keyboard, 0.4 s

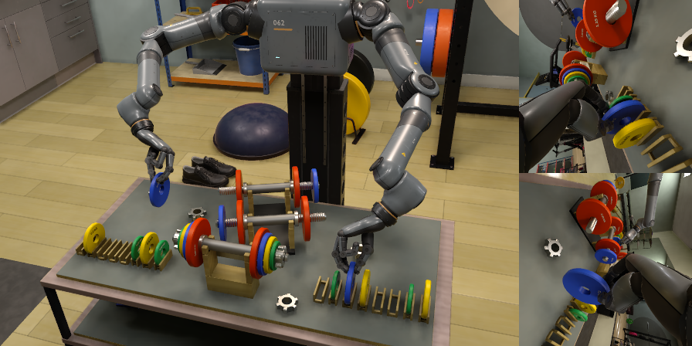R -341 791 1273, -18 77 -62, 95 -2 -30, 6, tips 17 37 123, 25 59 125, 6 60 124, -14 43 56. L 168 867 950, -17 82 -54, 95 -1 -32, 6, tips 16 -36 123, 25 -59 124, 6 -58 124, -13 -40 61. Base. Camera 1727, -3 53 85, 100 6 0

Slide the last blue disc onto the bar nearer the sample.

R> d64 f19 w14 k5 q9 j1 x6 L> d10 r37 w39 q4 x6 ring 0 -1 -3
